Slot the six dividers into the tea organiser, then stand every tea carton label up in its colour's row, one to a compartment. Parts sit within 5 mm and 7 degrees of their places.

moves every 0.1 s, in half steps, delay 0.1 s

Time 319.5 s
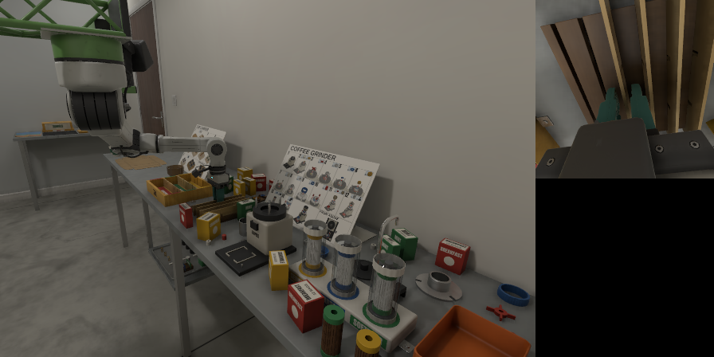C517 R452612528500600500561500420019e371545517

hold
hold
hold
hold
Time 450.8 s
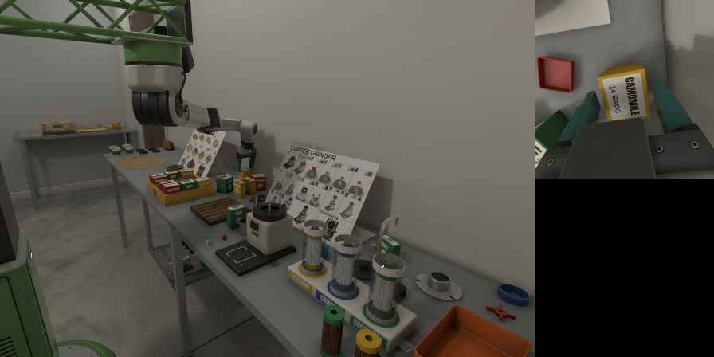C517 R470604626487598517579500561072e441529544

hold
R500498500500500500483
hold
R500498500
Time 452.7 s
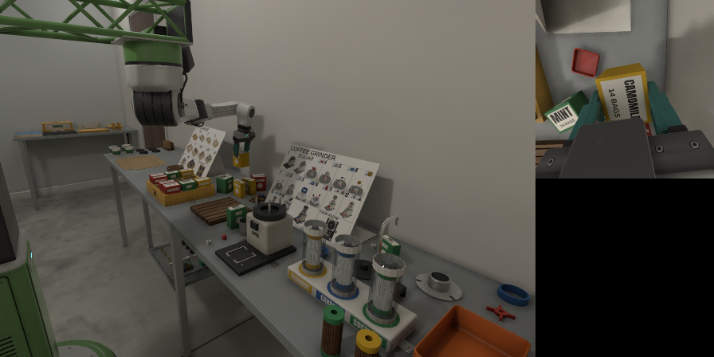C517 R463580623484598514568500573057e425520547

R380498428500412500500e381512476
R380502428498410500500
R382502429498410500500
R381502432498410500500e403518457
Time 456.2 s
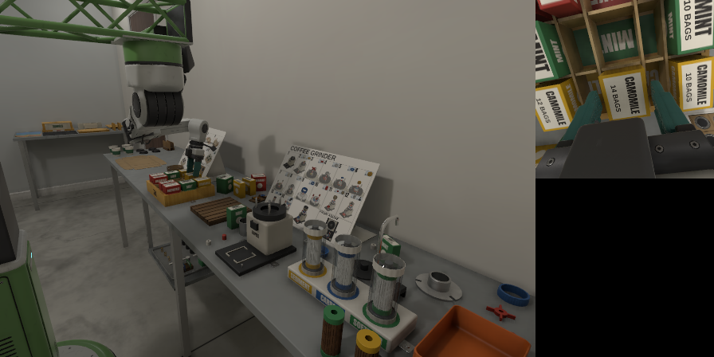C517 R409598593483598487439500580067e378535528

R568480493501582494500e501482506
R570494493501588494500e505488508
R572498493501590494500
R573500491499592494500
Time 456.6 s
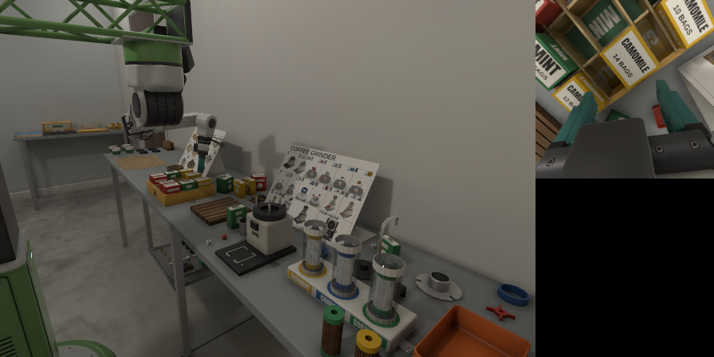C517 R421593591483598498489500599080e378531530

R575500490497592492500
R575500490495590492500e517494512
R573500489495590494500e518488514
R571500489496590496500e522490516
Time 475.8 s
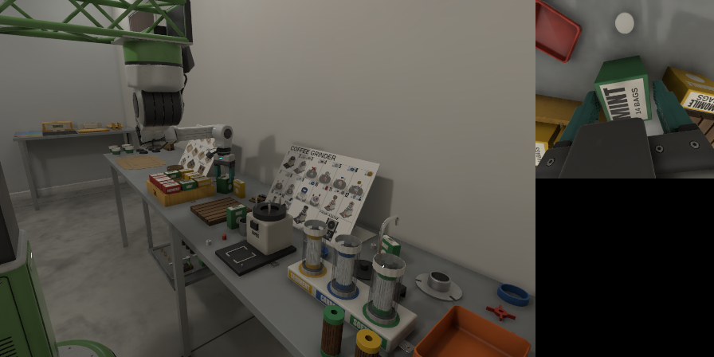C517 R449606587500600500588500452071e388541532

hold
hold
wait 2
R500470500500500500497
R500440500e491466509
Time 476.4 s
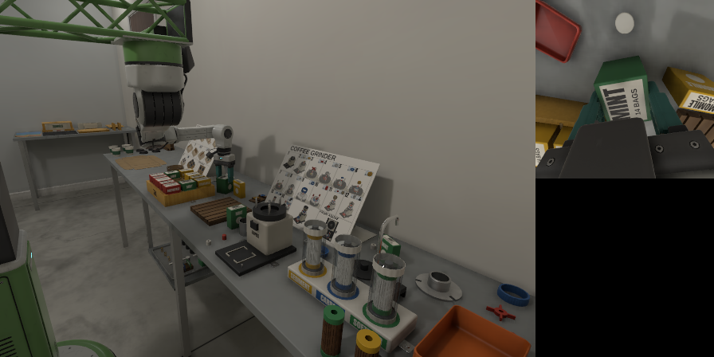C517 R450606587500600500588500452057e388541532

R498410500e487450511
R492398497500502500500e485446510
R463402494500508500500
R429420491500514500500
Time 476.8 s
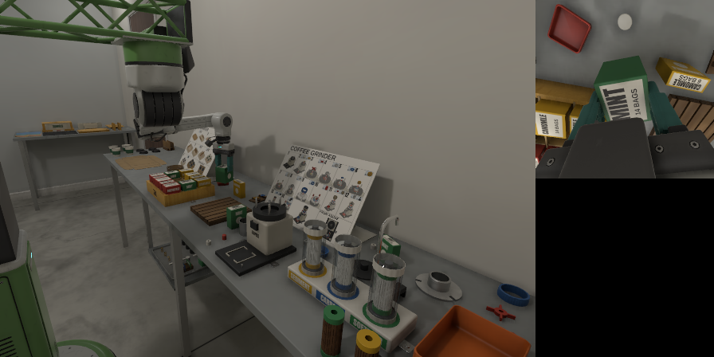C517 R449589587500600500587500452057e385533534

R396454488498522500500
R378482486500526500500e422486448
R370498485500528500500e421492438
R368500485500528500500e427492435
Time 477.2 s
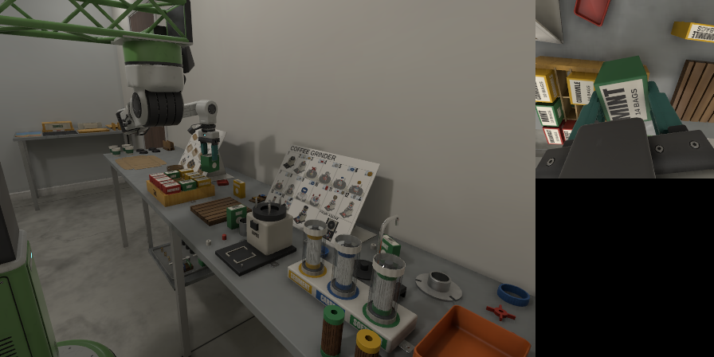C517 R429578585500600500580500439057e371527527

R370500485500528500500
R378502486500526500500
R408510489500518502500
R445518493500512502500
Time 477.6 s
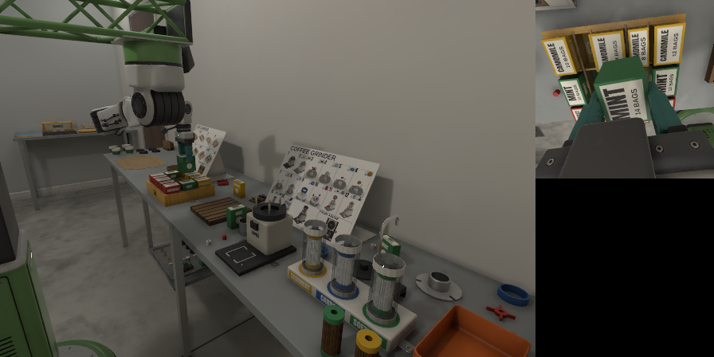C517 R402579583501600500566500425057e357526513

R476514496
hold
hold
hold
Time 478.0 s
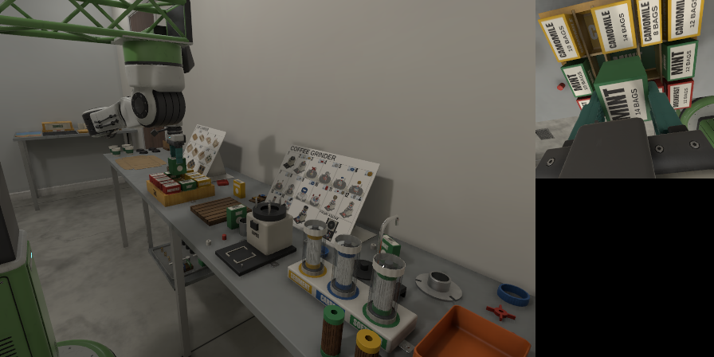C517 R394581582500600500562500421057e355527509

R500526500
R500554502498500500500e506522499
R502560500
R502552500
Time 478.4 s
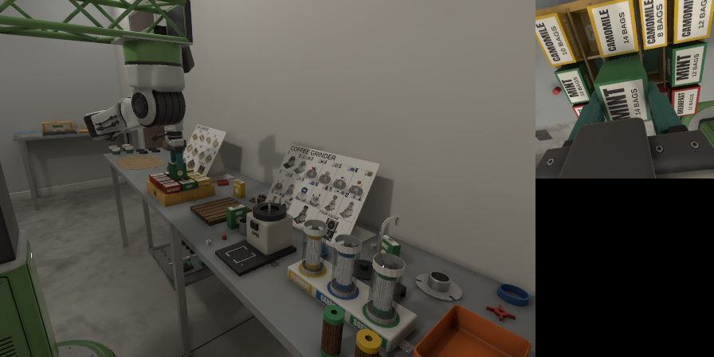C517 R394588582500600499562500421057e355530509

R500552500
R500556500
R500552500
R502542500
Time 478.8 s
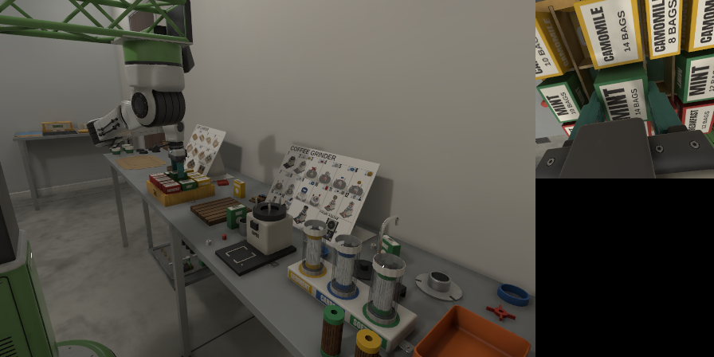C517 R395600582500600499562500421057e357536509

R500522500
R500506500
hold
hold
R500502500500500500510
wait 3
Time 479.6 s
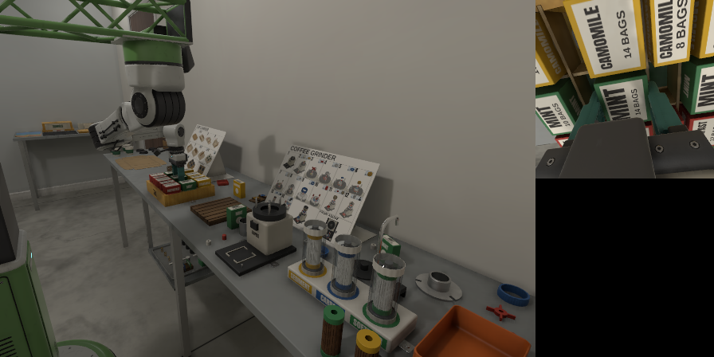C517 R395604582500600499562500421057e358539509

hold
hold
hold
hold
R500470498502500500513e492480501
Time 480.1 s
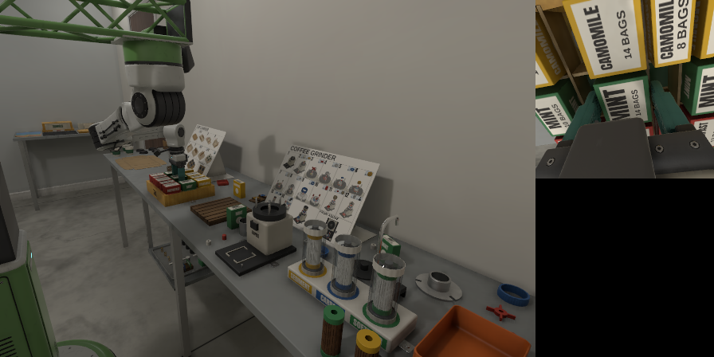C517 R395604582500600499562500421067e358539509

R508444497e488466503
R546442493
R591462489
R619480486498502500500
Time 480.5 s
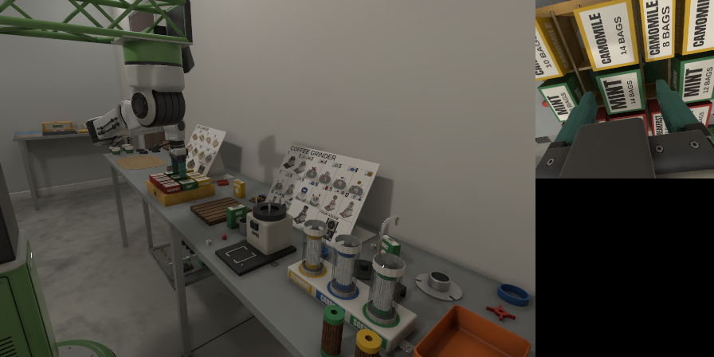C517 R398596581500600500562500421080e357534510

R629492483
R635500482e554508553
R635500482e560506554
R633500483500502500500e568506555
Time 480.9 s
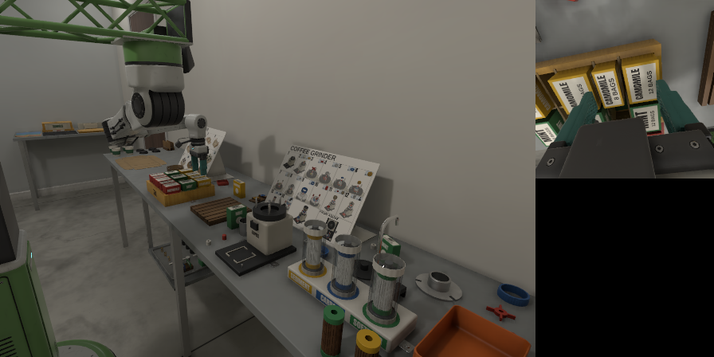C517 R425593578500600500561500421080e367536520

R633500483e576508555
R631500483e580506552
R623498484
R597498488
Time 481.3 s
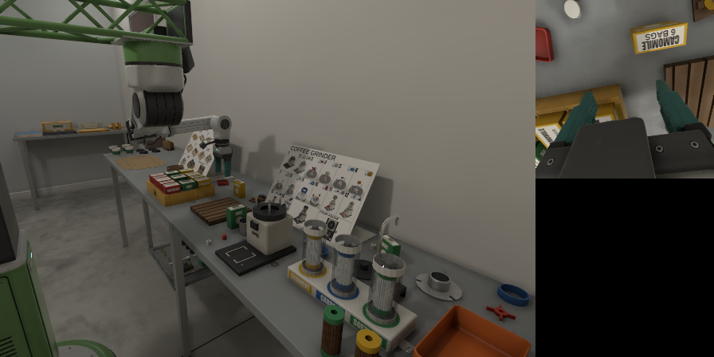C517 R453594574499600500561500420080e383537531

R569500491
R536500494
R512500499
hold
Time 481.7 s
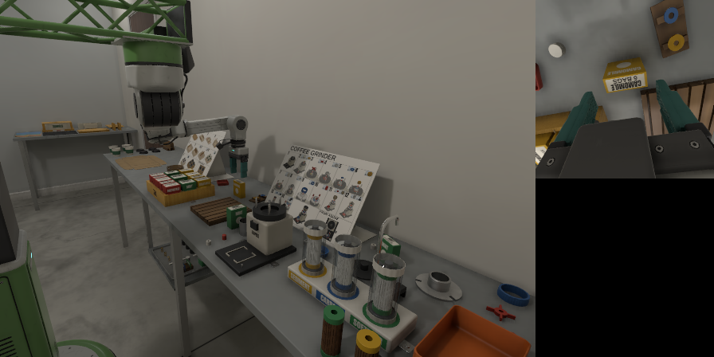C517 R468594571500600500560500420080e394538537

R500500500500502500500
hold
hold
R500524500
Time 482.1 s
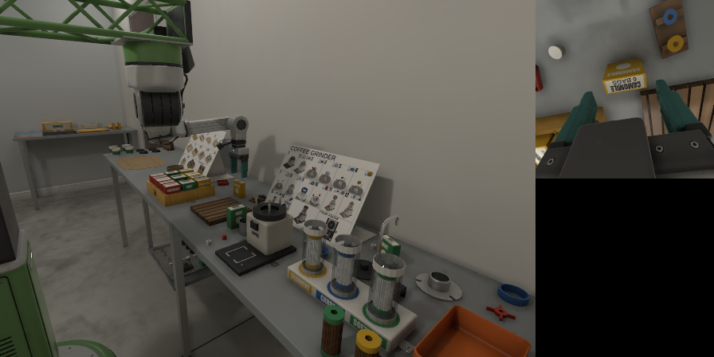C517 R469594572500600500560500420080e394538537

R500550498
R500560498
R500550500e501520492
R500530500
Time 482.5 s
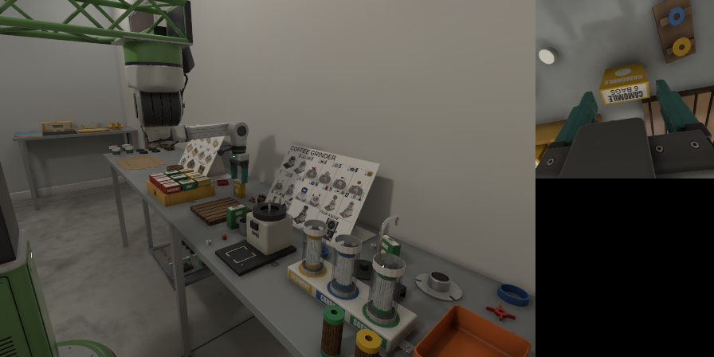C517 R469602571500600500560500420080e395542535

hold
R500502498
R500500500500500500483
hold
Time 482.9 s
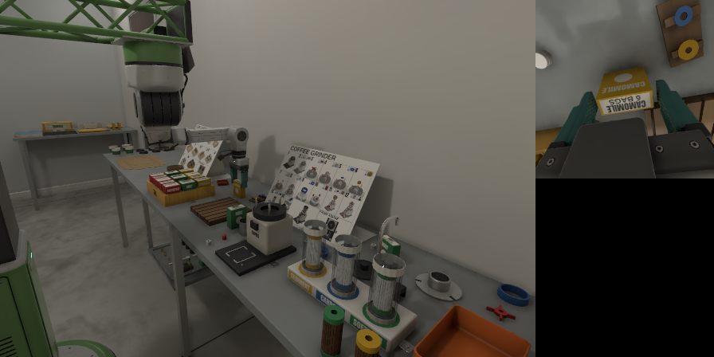C517 R469606571500600500560500420080e395543535

hold
hold
hold
hold
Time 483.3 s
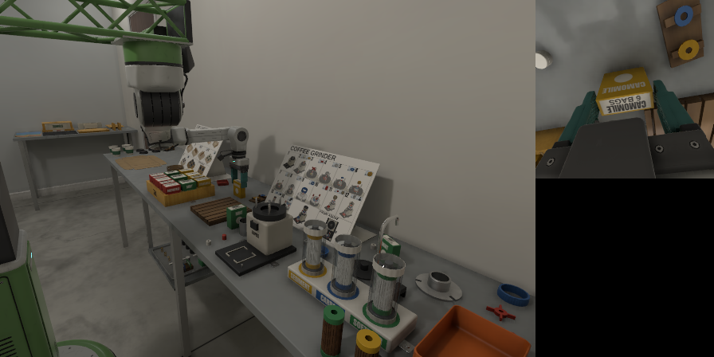C517 R469606572500600500560500420069e395543535

hold
hold
R500474500502500500497
R500446500
R498418500
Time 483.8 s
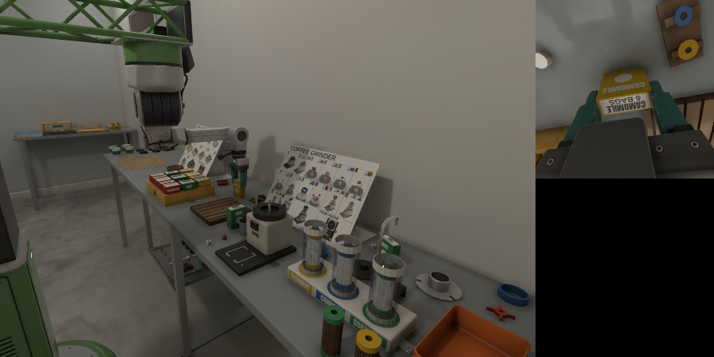C517 R469604572500600500560500420065e395543535

R496404500498502500500e491452513
R477404508498514500500e481444510
R454416521500530500500e468446501
R423446534500550500500e450458487
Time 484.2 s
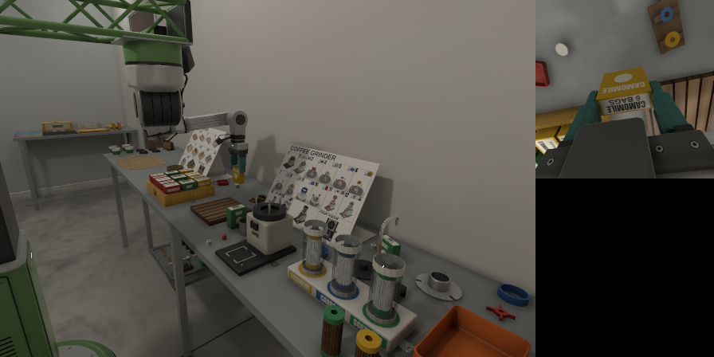C517 R467586572500600500557500418065e392533537

R402474544500566500500e441470476
R390492549500572500500e443482472
R389498551500574500500e447482471
R386500550500576500500e453484473
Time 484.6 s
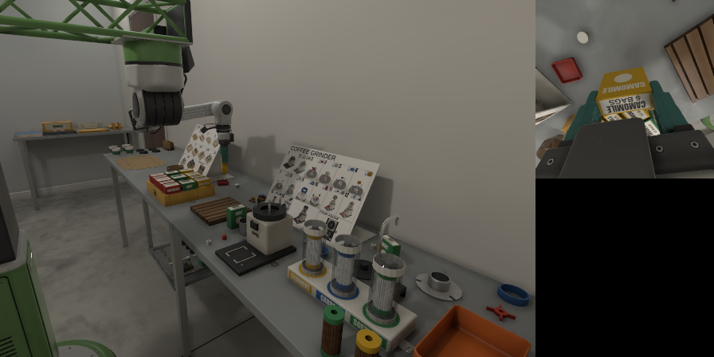C517 R448578581500600500517500401065e381526533

R386500550500576500500e459480476
R386500550500574500500
R389500551502574500500
R392500549502574502500
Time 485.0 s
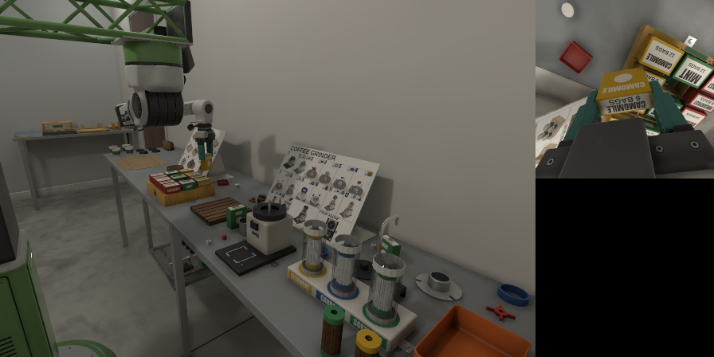C517 R424578592500600500464500407065e372523528

R400500544502568502500
R427508533500550500500
R454518521500532500500
R481516510
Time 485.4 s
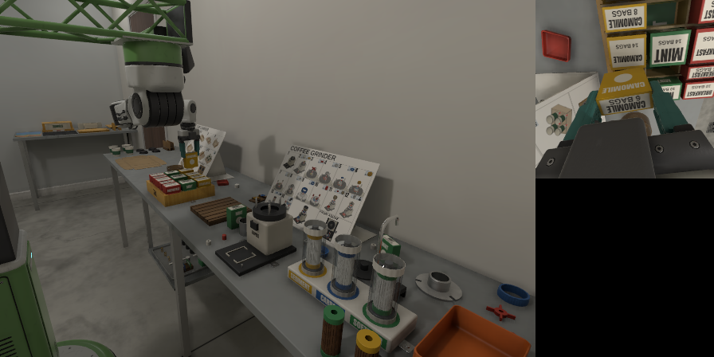C517 R404579601500600500426500433065e370521526

hold
hold
hold
hold
R500526498e500506498
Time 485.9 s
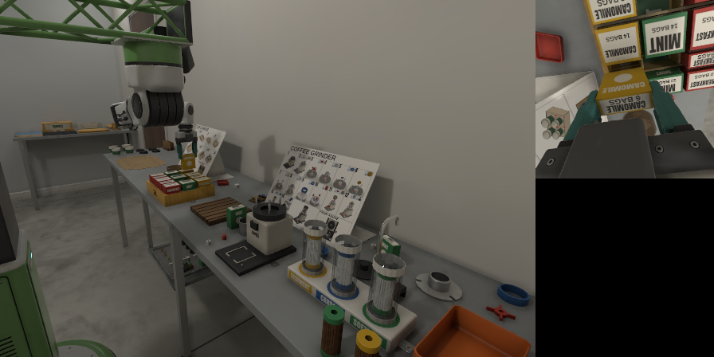C517 R401581603500600500422500438065e370522526

R500552498
R500560498
R502552500
R500552500
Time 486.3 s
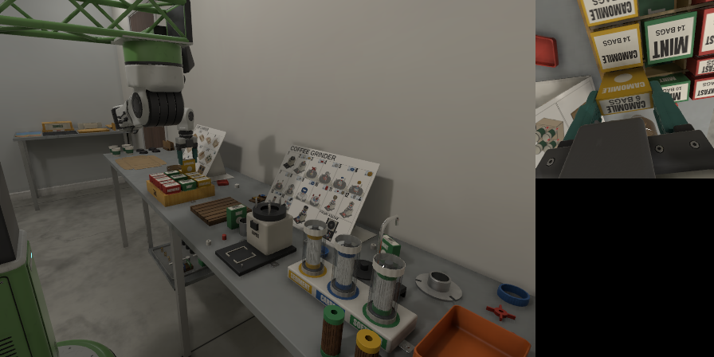C517 R401590603500600500422500438065e371526526

R500558500
R500552500
R500542500
R500522500
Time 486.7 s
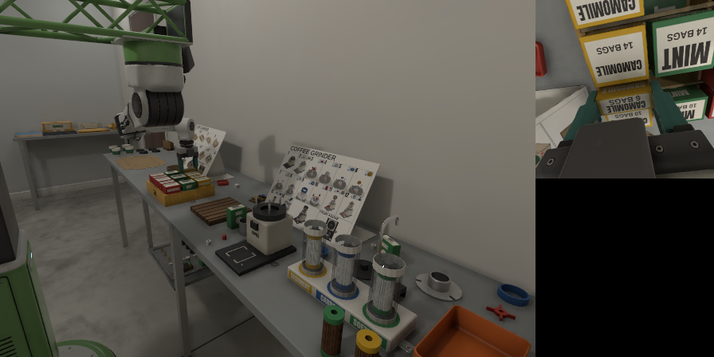C517 R401601603500600500422500438065e373532526

hold
hold
R500500500500502500510
hold
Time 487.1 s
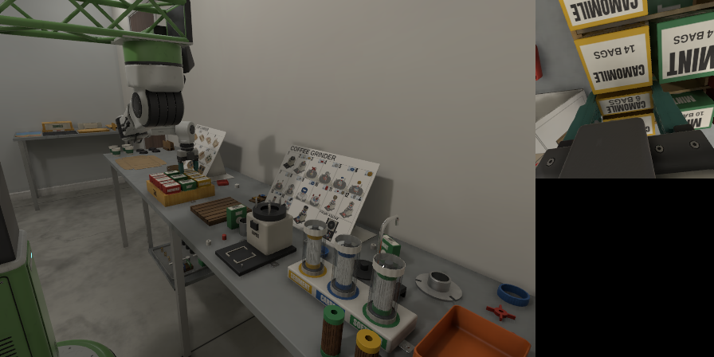C517 R401604603500600500422500438065e373534526

R500500500500500500500
hold
hold
R500500498
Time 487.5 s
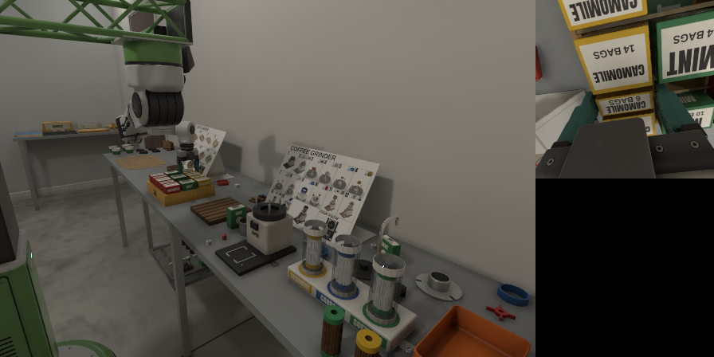C517 R401604603500600500421500438075e373534526

hold
hold
hold
R500472500500500500505
R504444496e486466499
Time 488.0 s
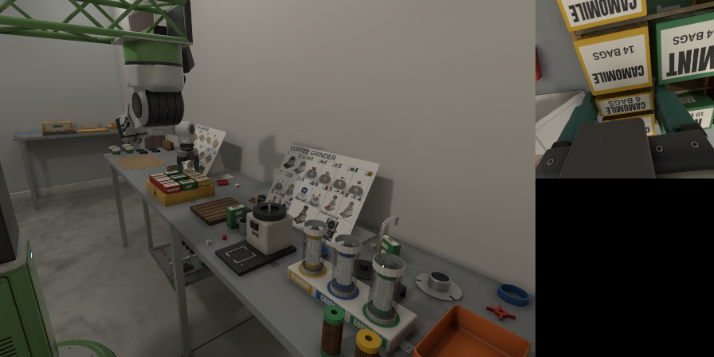C517 R401604602500600500421500438075e373534526

R526434475500494500500
R555446450500488500500
R581462430500484500500
R592478418500482500500e484502485
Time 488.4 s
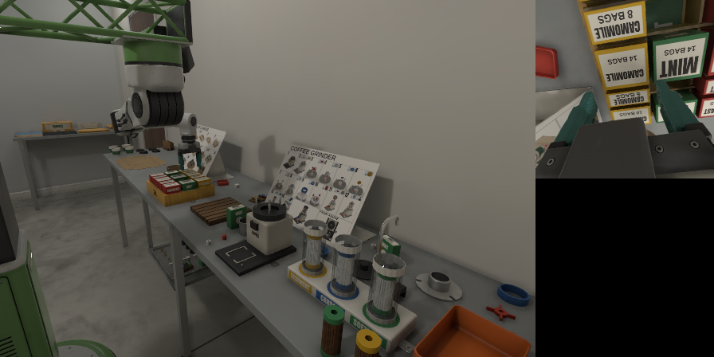C517 R407593597500600501424500435080e369528524

R598488412498480500500e493504493
R597488410498480500500e502508500
R599488410498480500500e511510507
R599488410498480498500
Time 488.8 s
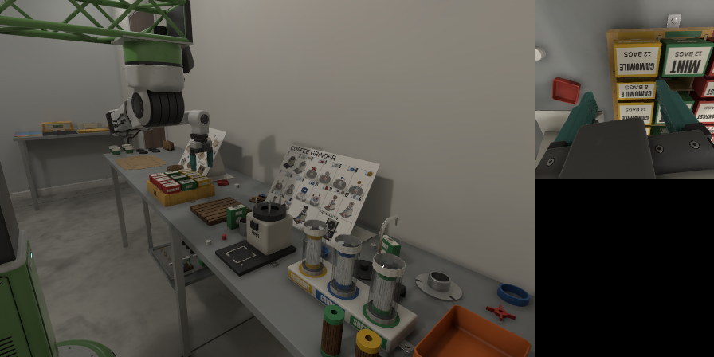C517 R426589580499600501434500425080e367529522

R600488412498480498500
R600488412498480500500
R602488411500480500500e545514532
R600490412500480500500e556512537
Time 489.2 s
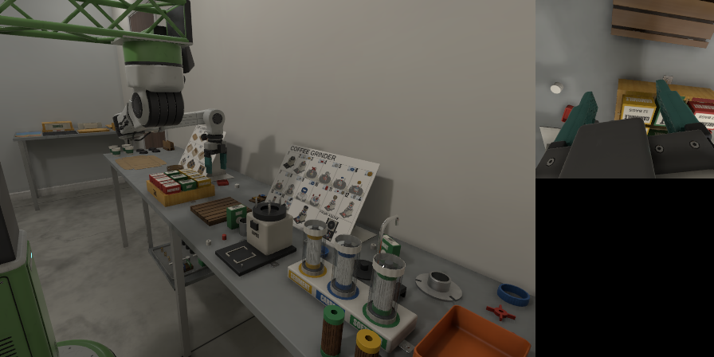C517 R447586561499600500446500416080e373532526

R598488412498480500500e564512540
R598488412498482498500e574510541
R598486412500480498500e583484548
R598488412500480500500e595482549
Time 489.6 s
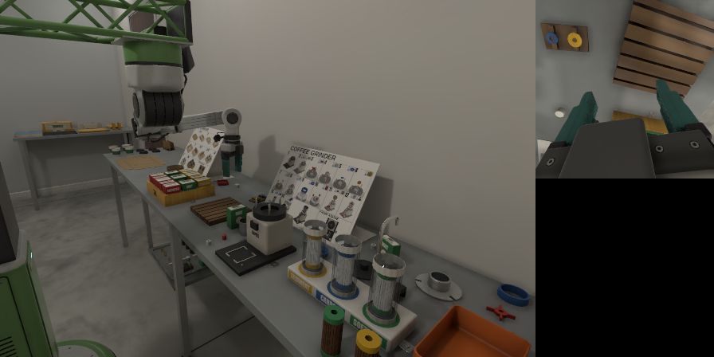C517 R467584542499600500458500409080e386534534

R596488412500480500500e609494541
R598488412498480498500e616502533
R598488412498480498500e622476532
R598488414500480500500e629476525
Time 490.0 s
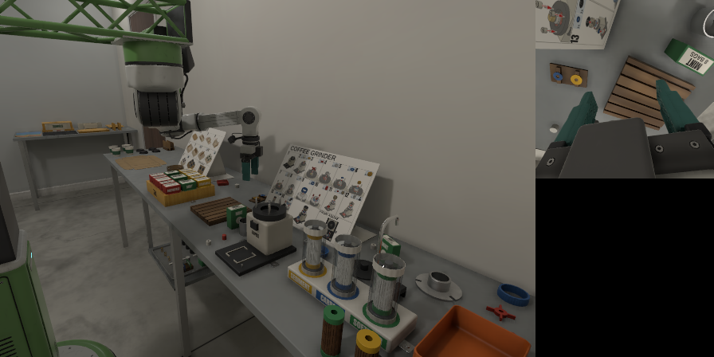C517 R488581523500600500471500404080e409532543

R596486414500480500500e638494508
R598486412500480500500e638504496
R595488410500480498500e637502484
R595490410500482498500e634500474
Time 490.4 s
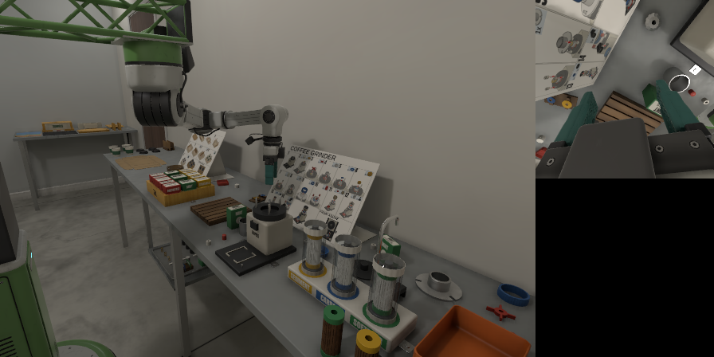C517 R508579504499600500486500401080e438529545

R591494408500484500500e629502465
R591496404500484500500e626500455
R589498403500486498500e619500446
R587498403500486498500e612498438
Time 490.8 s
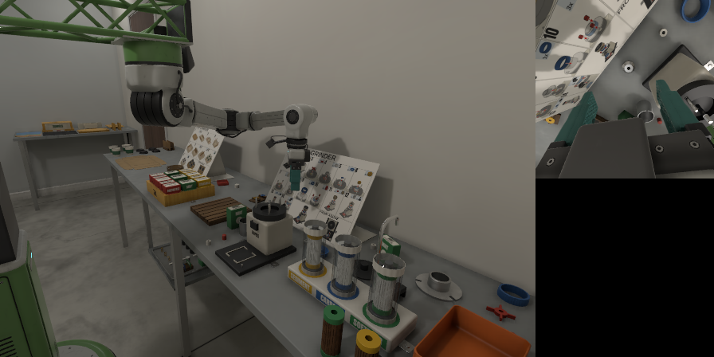C517 R528577484499600500498500400080e466529537

R587500401500486498500e608496431
R587500401500486498500e601496424
R587500401500488498500e596490416
R587500403500488500500
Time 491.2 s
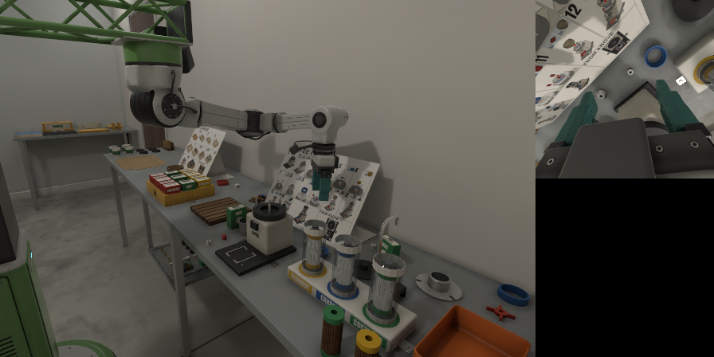C517 R546577463500600500509500400080e489528522

R589500403500486500500
R591502406500486498500
R599514428500490498500e564486397
R610526453500492498500e550488400
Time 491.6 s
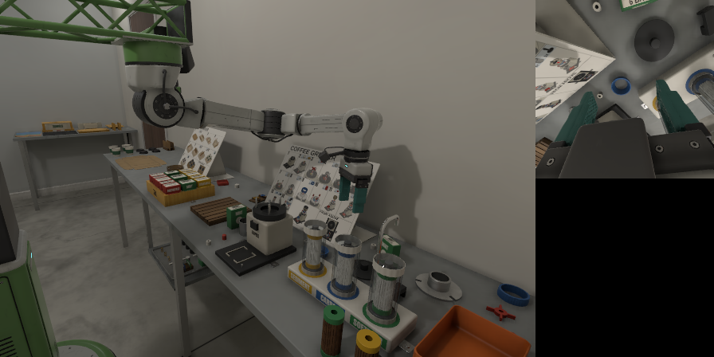C517 R564578442499600500518501402080e507527500

R609542487e539496408
R600554510e528508415
R570558521
R538554514
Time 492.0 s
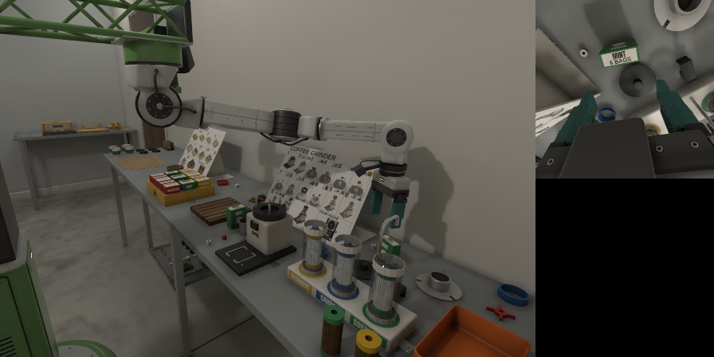C517 R586586437499600500522501402080e516525479

R515532511
R505512506500500498500
hold
hold
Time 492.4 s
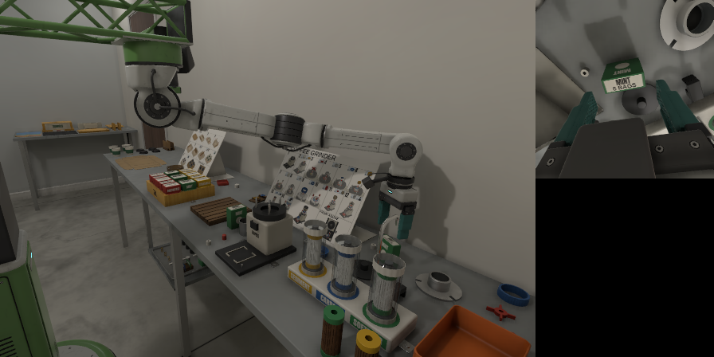C517 R591593438500600500522500402080e517528474

hold
hold
R498520502500498500500
R498540502500496500500
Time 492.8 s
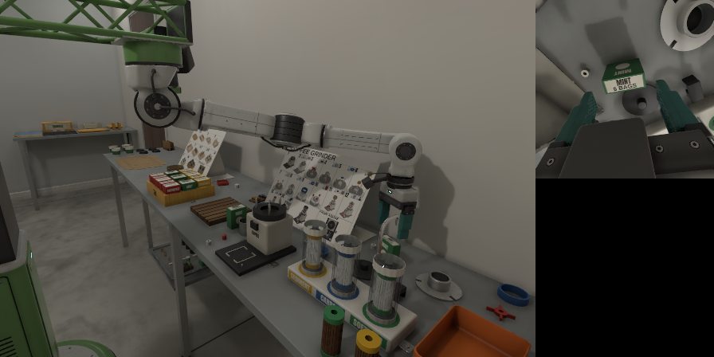C517 R591593438500600500522500402080e517528474

R498548502
R500540500
R500524500
hold
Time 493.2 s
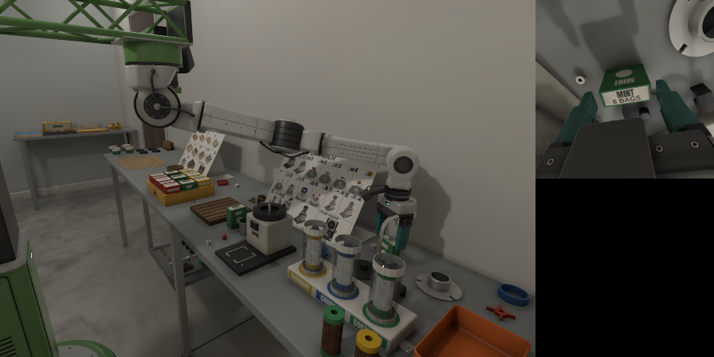C517 R591603439500600500524500403080e516532472

R500500500
R500500500500500500483
hold
hold
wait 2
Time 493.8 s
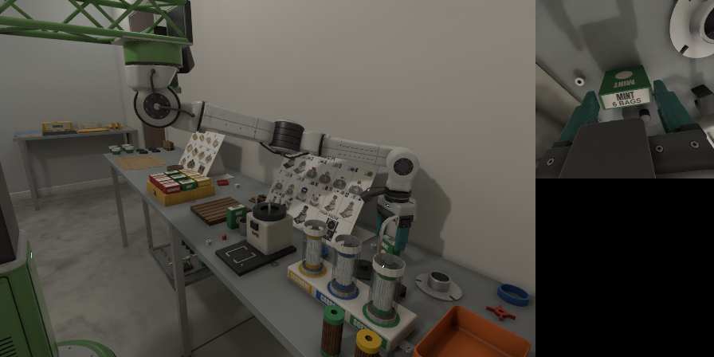C517 R591603439500600500524500403070e516533472

hold
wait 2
R500470500500500500497
R500438500
R498406498
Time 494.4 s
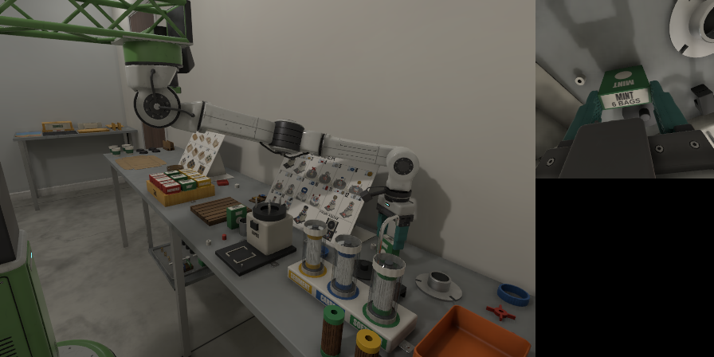C517 R591601439500600500524500403065e516532472

R489394495e503452528
R459400488500496500500e491460553
R422424484500492500500e479480574
R391454497500486500500
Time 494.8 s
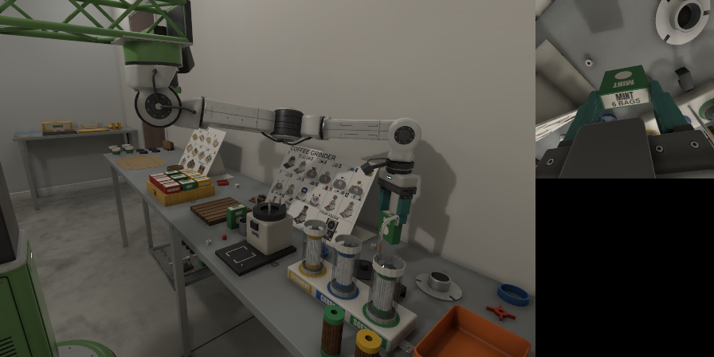C517 R587581437500600500525500403065e516523480

R377476520500482502500
R383492556500478502500
R396500583498474502500e428526606
R403500598498472502500e418506609
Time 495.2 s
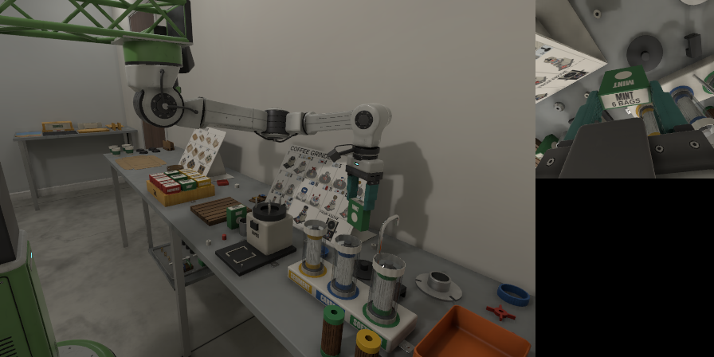C517 R564574442501600501536500407065e507527500

R404502602500472502500e410494606
R406502602500472502500e403498596
R408502604500472502500e395490591
R408502604498472502500e386484584
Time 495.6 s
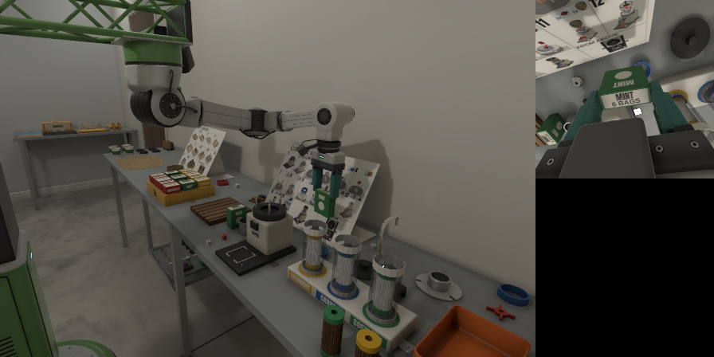C517 R544574463501600500554500416065e488527523

R406500604498472502500e377490575
R404502600500472502500e373502561
R403502598500472502500e368508549
R399500593500470500500e357508540
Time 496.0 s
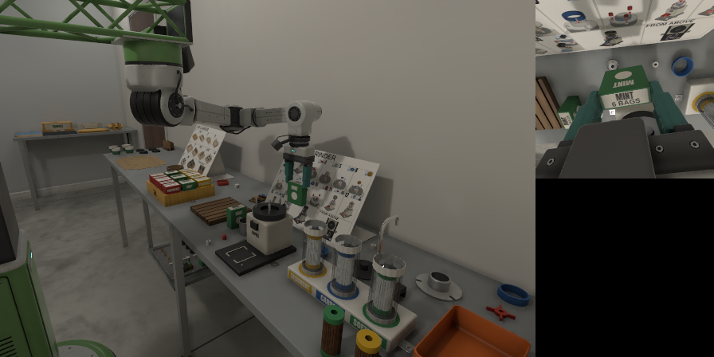C517 R525575485500600500570500428065e463526539

R394500589500468500500e352506529
R392500583500466502500e351504517
R390500581500466502500e350504503
R390500581500468502500e350492491
